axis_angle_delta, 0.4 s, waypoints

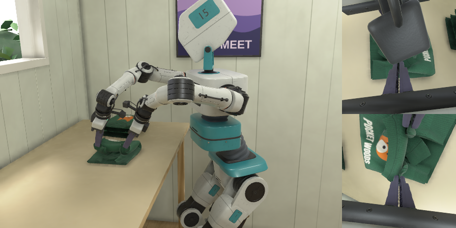R 584 -75 872, 16 -42 -89, 40 86 -33, 4. L 459 -16 871, 35 -46 -82, -40 -86 32, 4. Base. Camera 607 1421 1379, -24 -94 -25, -97 25 -2

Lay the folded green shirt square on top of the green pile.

right position: 0.9 1.8 -2.9; rotation: -0.63 -0.73 0.27 1.6; gripper: 0.5
left position: 0.8 1.8 -3.0; rotation: -0.93 -0.24 0.27 1.5; gripper: 0.0
base: 0.0 0.0 0.0
